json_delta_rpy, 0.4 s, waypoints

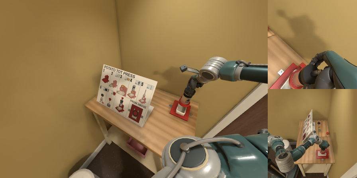R 199 -607 192, -1 1 -100, 39 -92 -1, 50, tips 15 13 124, 24 78 125, 6 79 126, -9 40 61, -21 39 55. Base. Camera 113 -65 562, 57 -52 -64, -68 -73 0

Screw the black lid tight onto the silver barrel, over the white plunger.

{"arm": {"position": {"x": -1.2, "y": 1.4, "z": -0.6}, "rotation": {"roll": -0.6, "pitch": 0.0, "yaw": -46.1}, "grip": 0.37, "thumb": {"thumb_x": 2.5, "thumb_y": 32.4, "thumb_z": -7.4}, "index": {"index_x": -1.9, "index_y": -20.1, "index_z": -4.2}, "middle": {"middle_x": -0.4, "middle_y": -22.4, "middle_z": -7.1}, "ring": {"ring_x": 0.0, "ring_y": 0.5, "ring_z": -3.4}, "little": {"little_x": 0.0, "little_y": 0.5, "little_z": -2.3}}, "base": {"forward": -0.2, "left": 0.1, "turn_left": 0.0}}
